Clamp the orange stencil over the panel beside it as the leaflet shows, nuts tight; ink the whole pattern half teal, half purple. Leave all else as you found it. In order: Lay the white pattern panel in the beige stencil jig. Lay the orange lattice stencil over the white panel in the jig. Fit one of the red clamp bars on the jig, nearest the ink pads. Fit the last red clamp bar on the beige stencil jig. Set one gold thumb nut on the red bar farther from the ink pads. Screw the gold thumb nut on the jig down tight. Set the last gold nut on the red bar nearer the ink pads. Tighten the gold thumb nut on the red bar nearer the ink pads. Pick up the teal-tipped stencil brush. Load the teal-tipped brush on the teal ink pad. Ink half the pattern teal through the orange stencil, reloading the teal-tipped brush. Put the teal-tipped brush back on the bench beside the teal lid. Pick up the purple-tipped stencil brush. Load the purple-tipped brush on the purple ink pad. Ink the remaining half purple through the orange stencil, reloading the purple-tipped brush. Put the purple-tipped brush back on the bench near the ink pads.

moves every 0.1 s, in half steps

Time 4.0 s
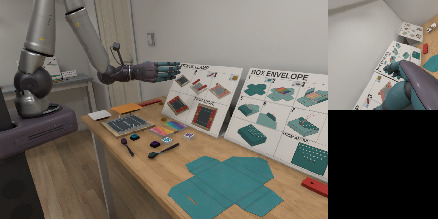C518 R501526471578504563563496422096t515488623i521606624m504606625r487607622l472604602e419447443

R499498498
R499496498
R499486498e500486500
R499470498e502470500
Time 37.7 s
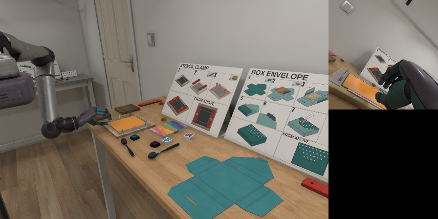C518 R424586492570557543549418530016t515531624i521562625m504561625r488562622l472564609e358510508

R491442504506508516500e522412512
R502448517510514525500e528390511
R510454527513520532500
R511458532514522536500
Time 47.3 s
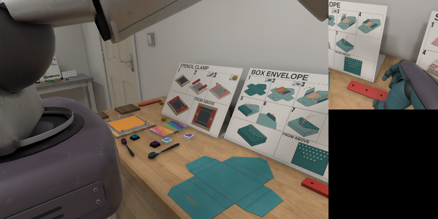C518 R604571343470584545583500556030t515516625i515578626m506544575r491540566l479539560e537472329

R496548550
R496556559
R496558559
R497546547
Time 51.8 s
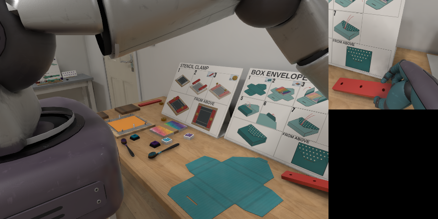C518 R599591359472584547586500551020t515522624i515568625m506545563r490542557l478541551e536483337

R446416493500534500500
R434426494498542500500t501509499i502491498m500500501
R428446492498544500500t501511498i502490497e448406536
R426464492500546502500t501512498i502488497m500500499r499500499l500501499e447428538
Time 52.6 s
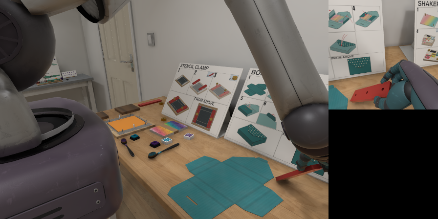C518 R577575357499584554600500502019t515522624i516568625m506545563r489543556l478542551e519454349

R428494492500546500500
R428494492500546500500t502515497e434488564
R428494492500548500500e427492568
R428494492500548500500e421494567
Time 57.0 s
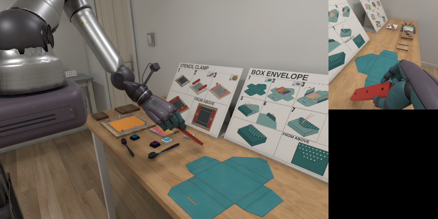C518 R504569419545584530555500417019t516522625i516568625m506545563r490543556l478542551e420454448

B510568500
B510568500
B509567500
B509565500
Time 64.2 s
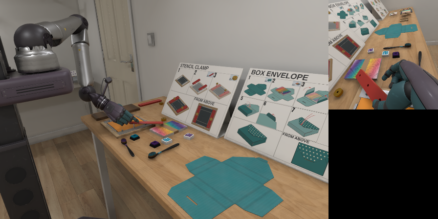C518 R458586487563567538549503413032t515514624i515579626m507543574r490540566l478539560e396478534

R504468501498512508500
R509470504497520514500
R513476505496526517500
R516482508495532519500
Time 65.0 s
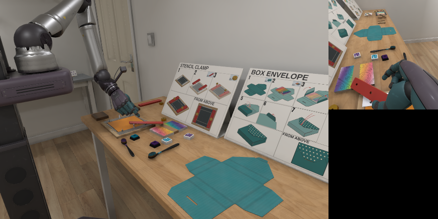C518 R462579490559580512516504401034t515513624i515580626m507543574r490540566l478539560e408454524

R513490507492534515500
R509492504493528511500
R505494503496520507500
R504496501
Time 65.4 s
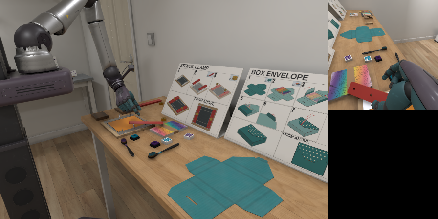C518 R463578491555584501500501400034t515513624i515580626m507543574r490540566l478539560e419450517

R502498499
hold
hold
R504504499496500501500t500502500i500499500
R508508502489500501500t500507499i500494499r500500499l501500499
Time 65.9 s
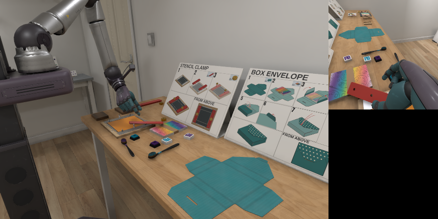C518 R464578491554584499498500400033t515514624i515580626m507543574r490540566l478539560e420450516

R517516504481500503500t500503500i500497500r500500501l501500500
R525524508472500505500t500506500i500495500r500500499l500500499
R530532512465500508500t500499500i500501500r500500501l500500501
R532536512461500507500t500499500
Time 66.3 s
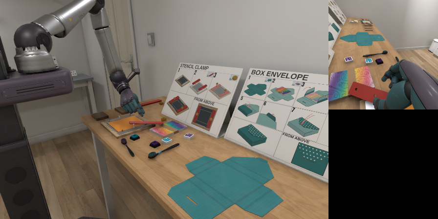C518 R468582492552584486499484401025t515519624i515575625m507543574r490540566l479539559e425458519

R531536510463500507500
R525534506469500507500e514574520
R516530500480498505500l500500499
R508528494489498503500
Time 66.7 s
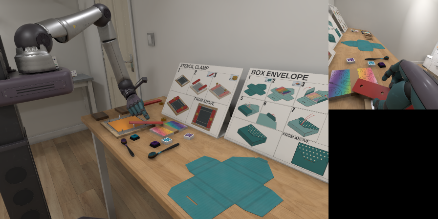C518 R472588493548582470500465406028t515517624i515577625m507543574r490540567l479539560e428472522

R502524490
R501520490498500500500
R498516491
R498510493
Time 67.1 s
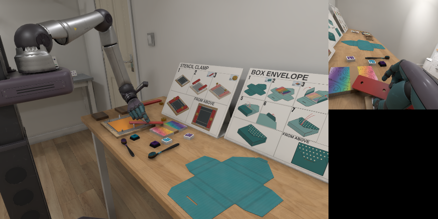C518 R473592492548582468500463407028t515517624i515577625m507543574r490540567l478539559e429476523

hold
R500504494t499504500i500496500
hold
Ri500496500
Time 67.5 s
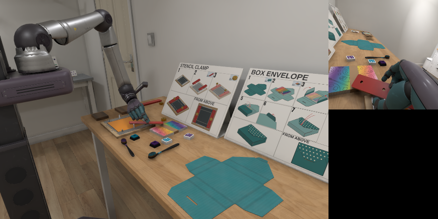C518 R472592492548582468500463407025t517519624i515574625m507543574r490540567l478539559e429476523

Rt499504500i500496500
Ri500496500
Rt499504500i500496500
Rt499504500i500501500
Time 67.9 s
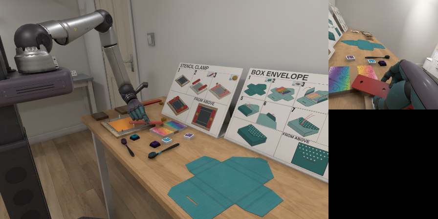C518 R473593492548582468500463407021t517522624i515571625m507543574r490540567l478539559e429477523

Rt499501500i500498500
Rt499506499i501492499m500500499r500500498l501501499
Rt499511498i501486497m500500497r500500497l501500497
Rt499513497i501486496r500500497l501500497
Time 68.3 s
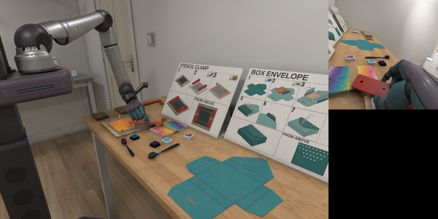C518 R472593492548582468500463407019t517523624i515570625m507543573r490540566l479539559e429477523

Rt499512497i501488497m500500497r500500497l501500497
Rt500513497i502488497m500500497r500500497
Rt499508498i501492498m500500497r500500497l500500498
Rt499504499i501495499m500500497r500500497l500500498
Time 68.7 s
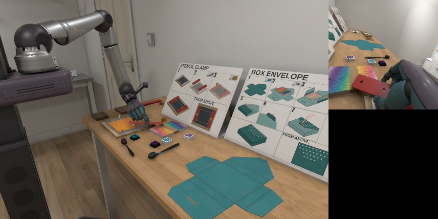C518 R473593492548582468500463407018t516523624i515570625m507544569r490540561l479539555e429477523

Rm500500497r500500497l500501498
R499498498m500500497r500501498
R499492498m500501498l500501499
R499484498
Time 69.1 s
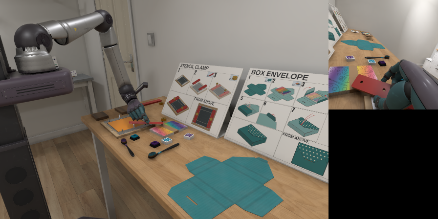C518 R472593492548582468500463407019t516523624i515570625m507544565r490541559l479540553e429477523

R499472496502498500500r499502499
R496468493505494503500
R492466490509488504500
R487474484515480506500t501507499i501493499l500501500
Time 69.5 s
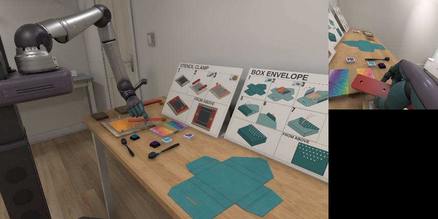C518 R472588491548583471504466406020t515522624i515570625m507544565r490542558l479541553e428470522

R485482480521472507500t501508499i501492499m500500499r500500499l500501499
R480490474525468506500t501510498i501491498r500501498
R478496472525466506500t501511498i501489498m500500498e450464510
R476498471526464504500t501513497i501488497l500500499e437480521
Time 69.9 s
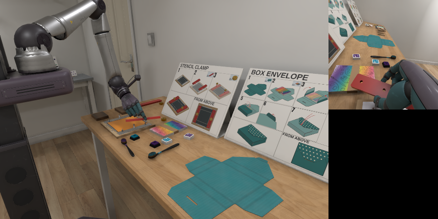C518 R469586488548587492522479405019t516523624i515569625m507545564r490543556l478542552e422462522

R476498471526462502500i501487497e424496530
R476498471529462501500t502515497i502486497e423512534
R477500469527464501500e450524527
R476502471525470500500t501514497e500522508
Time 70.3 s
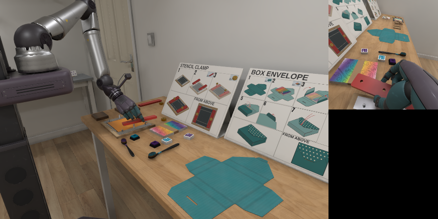C518 R465586485546587517544494410018t516524624i515570625m507545563r490543556l478542551e410463527

R481506477521474497500
R485510486519480499500t500509498i501490497m500501500
R489510493513486497500t500505499i500493498
R493506496m500500501r500500501l501500501
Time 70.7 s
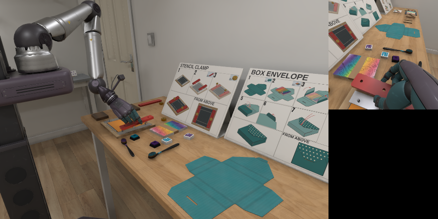C518 R462587482544584532555503417019t516523624i515570625m507545563r490543556l478542551e417466526

R497502497504496499500t500506499m500499502
Ri501494499r500499501
hold
hold
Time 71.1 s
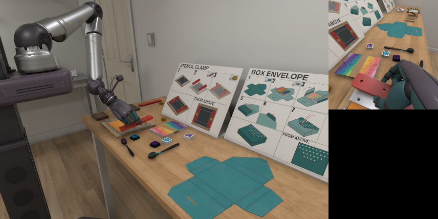C518 R462588482544583534557504418019t516523624i515570625m507544565r490542557l479542552e418467526

hold
R497500503497500503500
R493500511497500505500
R486502521494500509500
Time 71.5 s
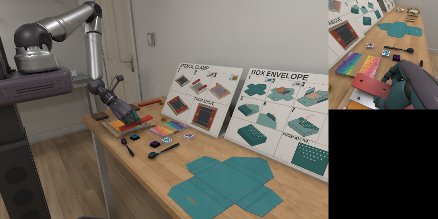C518 R462588483542584533557504418019t516523624i515570625m507544565r490542557l479541552e417467526

R482504529491500512500
R483504527491500512500
R486504521493500511500
Rt500508499i501493499l500500501
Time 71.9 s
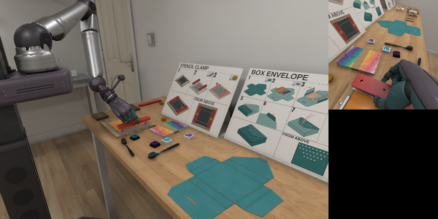C518 R459589488537588529556503417019t516523624i515570625m507544565r490542557l479541552e411463527

R497500503t500509499i501491499
Rt501510498i502490498m500501499r500501499l500500499
Rt501511498i502488497
Rt501513497i502487496
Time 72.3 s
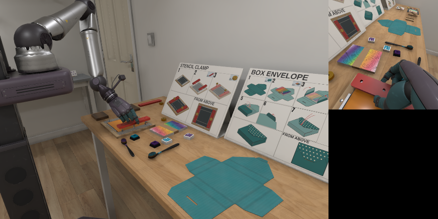C518 R458589489536589528556504417019t516523624i515569625m507545564r490543557l478542552e410463527

Rt501514496i501486496m500500499
R500502498r500500499
R500506498t501514497i502486497
R499510498
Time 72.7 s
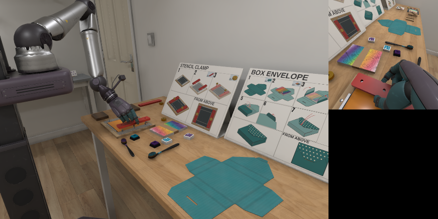C518 R458589489536589528556504417019t516523624i514569625m507545563r490543556l478541551e410463527

R499510498
R499512498
R500512498
R500512498
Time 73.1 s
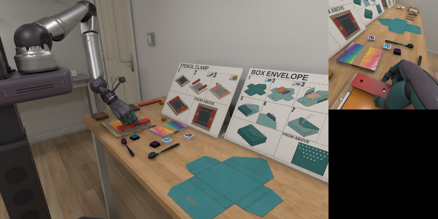C518 R458592489536589528556504417019t516523624i515569625m507545563r490543556l478541551e411466528

R500512498e499514506
R500512498e499514506
R500512498e501514504
R500512498e501514504
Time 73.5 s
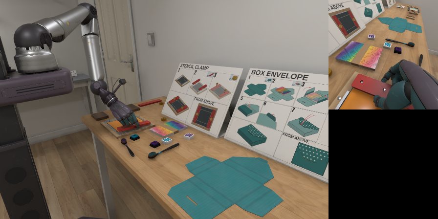C518 R458594489536589528556504417019t516523624i515569625m507545563r490543556l478541551e411468529

R500512498
R500512498
R500510498
R500498498
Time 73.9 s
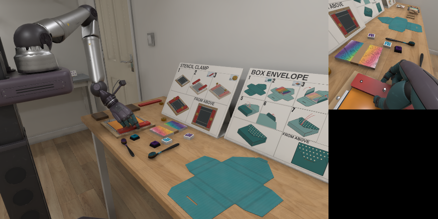C518 R458595488536589528556503417019t516522624i515568625m507545563r490543556l478541551e411470529

hold
hold
hold
hold
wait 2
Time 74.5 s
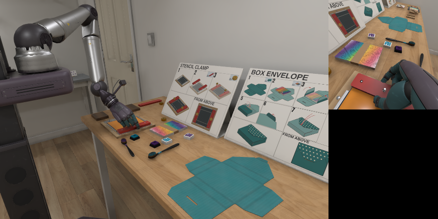C518 R458595488536589528556504417020t516522624i515569625m507545563r490543556l478541551e411469529

Rt501512498i501490498
Rt500504499i500497499
Rt500499500i500501500
Rt500497500i500503500
Rt500495500i500505500
Rt500492500i500509500m500499505r500500503l500500503
Rt500495500i501507500m500500506r500499504l500499503
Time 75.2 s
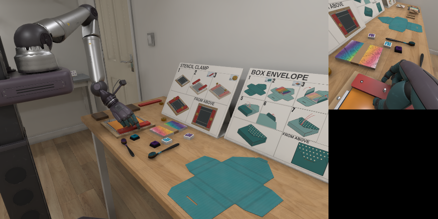C518 R458595488536589528556504417028t515517624i515575625m507545564r490543556l478541552e411469529

Rt500498500m500500506r500498507l501498506
Rm500500506r500499504l500499503
Rr500501503l500500503
R499498498i499500500m500499504r500500502l500500502
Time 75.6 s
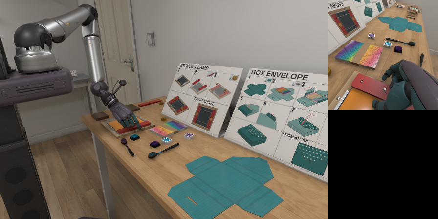C518 R458595488536589528556504417032t515515624i516579625m507544572r490541563l478540557e411469529

R499494498
R499486498
R500470498r500499502l501500501
R500456500t499499500
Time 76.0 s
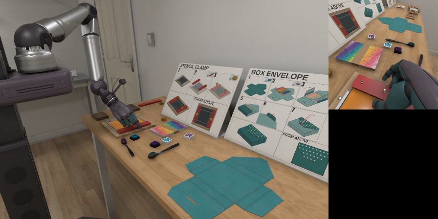C518 R458593489536589528556504417031t515515624i515579625m507543574r490541565l478540558e411467528

R498440510
R496432526t500499500l500499501
R492432549500500498500
R487440575501500496500
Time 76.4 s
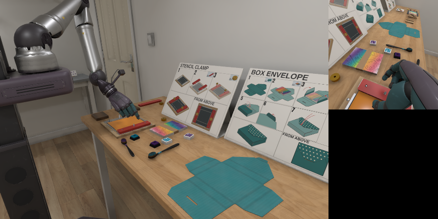C518 R458582493536589528556503417032t515514624i515579625m507543574r490540566l479539560e402455525

R484454597501500496500
R480468613503500497500
R480478619501500496500
R478484620501502496500
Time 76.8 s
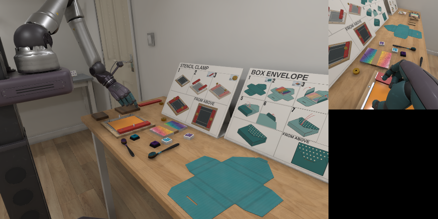C518 R455575512538588529557503418032t515514624i515579625m507543574r490540566l479539560e393446522

R479486623501502496500
R477486622501500494500
R479486625501500494500
R479486623503500495500e497516512
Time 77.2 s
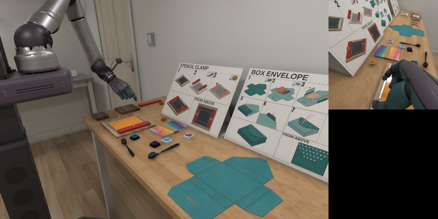C518 R451573534541586529556501417032t515514624i515579625m507543574r490540566l479539560e395445521

R479486623503500497500e496522516
R478486620503500497500e493528519
R479484614501500494500
R483486601
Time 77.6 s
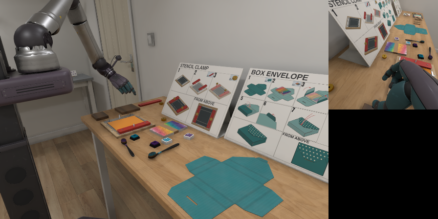C518 R448570555543585530556501417032t515514624i515579625m507543574r490540566l479539560e395450524

R487486575
R492490549502500499500
R496494524
hold
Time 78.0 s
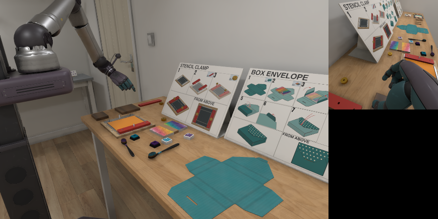C518 R446569566545584530556500417032t515514624i515579625m507543574r490540566l479539560e395453526

R498498500
hold
hold
B504500500
B516500499
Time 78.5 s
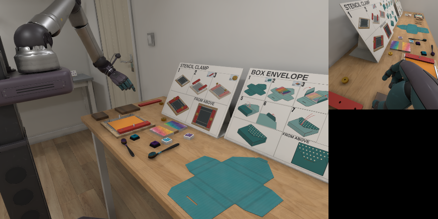C518 R446569567545584531556500417032t515514624i515579625m507543574r490540566l479539560e395453526

B532500498
B543500498
B544500498
B536500499
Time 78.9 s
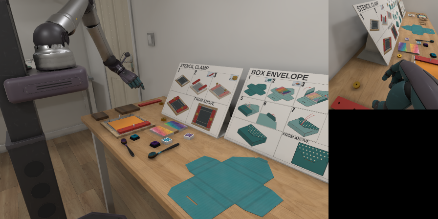C518 R461569576545584530555500417032t515514624i515579625m507543574r490540566l479539560e409453535

B520500499
hold
hold
hold
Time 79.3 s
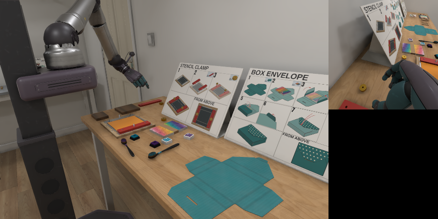C518 R465568578545584530555500417032t515514624i515579625m507543574r490540566l479539560e413453537

hold
hold
hold
hold
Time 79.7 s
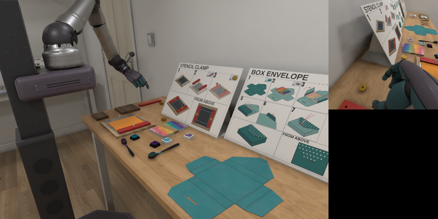C518 R465569578545584530555500417032t515514624i515579625m507543574r490540566l479539560e413453537

hold
R499506504
R501516513
R501534527
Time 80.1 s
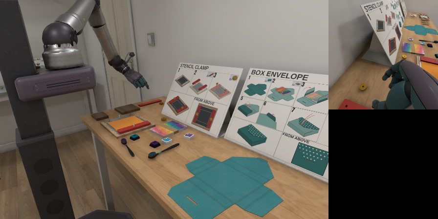C518 R465570579545584530555500417032t515514624i515579625m507543574r490540566l479539560e413455538

R502546542
R500558548
R502558550500500498500
R500548539
